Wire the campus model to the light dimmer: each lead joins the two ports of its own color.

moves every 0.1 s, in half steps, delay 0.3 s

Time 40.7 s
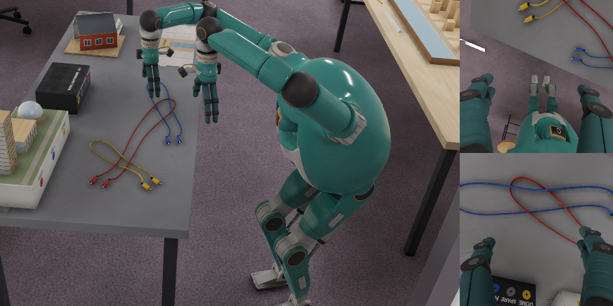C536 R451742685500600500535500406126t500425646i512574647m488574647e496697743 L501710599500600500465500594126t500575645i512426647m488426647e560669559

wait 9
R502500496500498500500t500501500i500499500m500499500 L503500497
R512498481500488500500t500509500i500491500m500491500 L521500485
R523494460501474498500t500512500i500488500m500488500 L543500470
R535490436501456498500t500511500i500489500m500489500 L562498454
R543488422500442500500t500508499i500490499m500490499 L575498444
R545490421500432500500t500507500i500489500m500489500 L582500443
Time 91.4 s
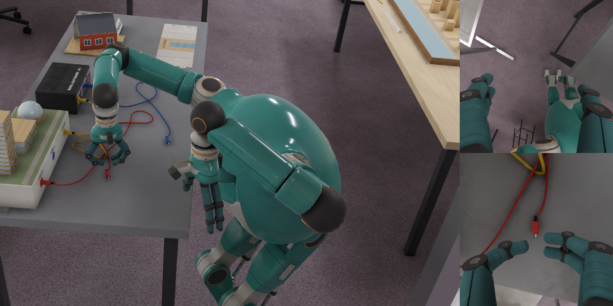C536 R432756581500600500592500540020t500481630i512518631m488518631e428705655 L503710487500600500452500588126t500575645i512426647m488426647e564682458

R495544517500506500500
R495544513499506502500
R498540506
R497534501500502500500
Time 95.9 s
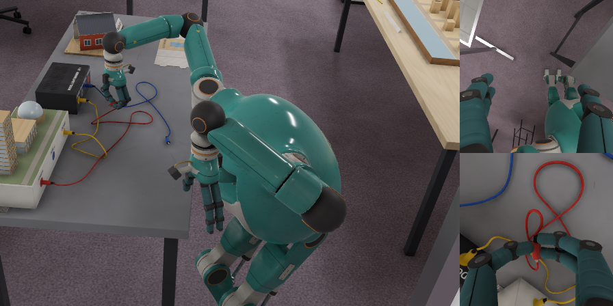C536 R424753663500600499575500434004t500489628i512508630m488511630e485694706 L503710487500600500452500588126t500575645i512426647m488426647e564682458

R473508603502544501500e503498499
R466512603502544501500e486500497
R460516598502542501500e474502496
R446520588502540501500e451508493
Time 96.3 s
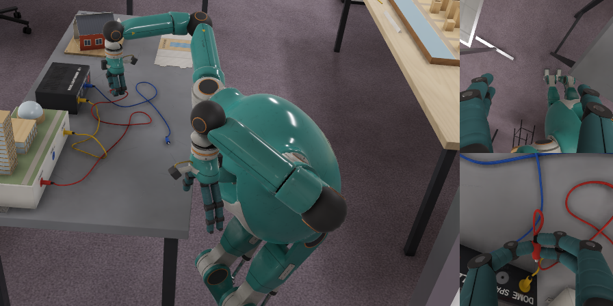C536 R420754686500600499549499413004t500489628i512508630m488511630e492694708 L503710487500600500452500588126t500575645i512426647m488426647e564682458

R436524576502536501500e435512489
R442522547502528501500
R457516519502518501500
R476508505502510501500
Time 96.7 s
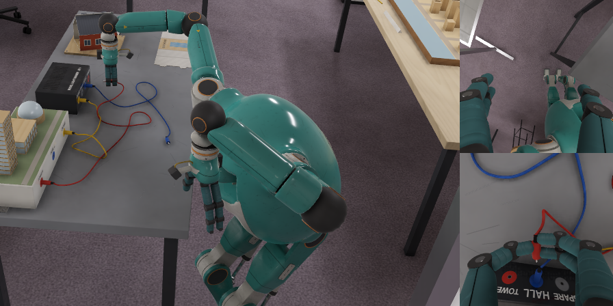C536 R411757707500600499520499402004t500489628i512508630m488511630e486694707 L503710487500600500452500588126t500575645i512426647m488426647e564682458

hold
hold
hold
R491500501
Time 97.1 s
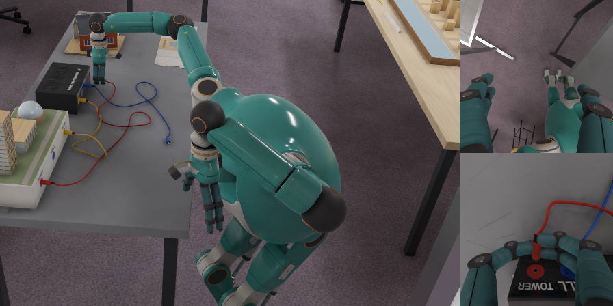C536 R402761714500600500504500400004t500489628i512508630m488511630e475696704 L503710486500600500452500588126t500575645i512426647m488426647e564682458

R482502501
R480502501
R483500499
R485498500
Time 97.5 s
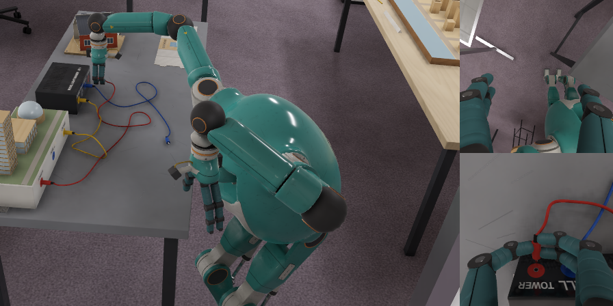C536 R401761714500600500504500400004t500489628i512508630m488511630e475696704 L503710487500600500452500588126t500575645i512426647m488426647e564682458

R487500501
R487500499
R483500499
R481500499
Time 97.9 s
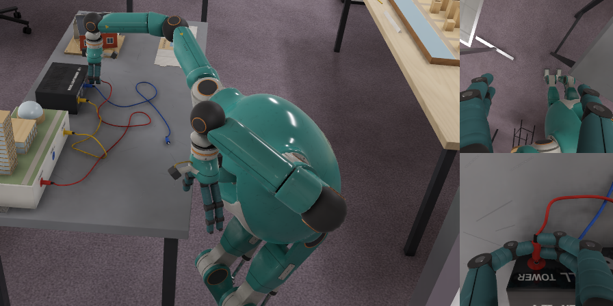C536 R397761715500600500504500400004t500489628i512508630m488511630e471697703 L503710487500600500452500588126t500575645i512426647m488426647e564682458

R479500498
R481500499499496502500
R483500499499494502500
R487500499
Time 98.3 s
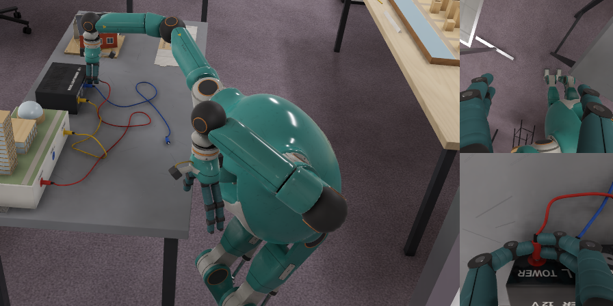C536 R396761715501600500504500400004t500489628i512509630m488511630e468698702 L504710486500600500452500588126t500575645i512426647m488426647e564682458

hold
hold
R487500499500498500500
hold
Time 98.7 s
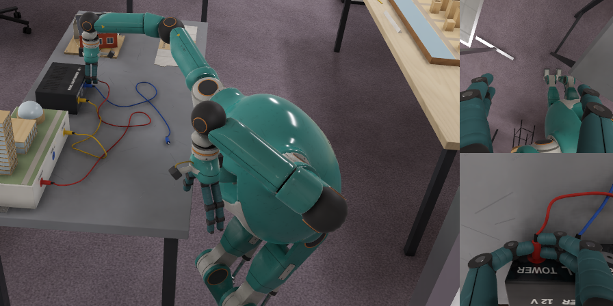C536 R395761715500600500506500400004t500489628i512509630m488511630e467698701 L504710486500600500452500588126t500575645i512426647m488426647e564682458

hold
R494500500t500522484i500480487m500479487
R501500498t500521484
Rt500515489i500486491m500485491
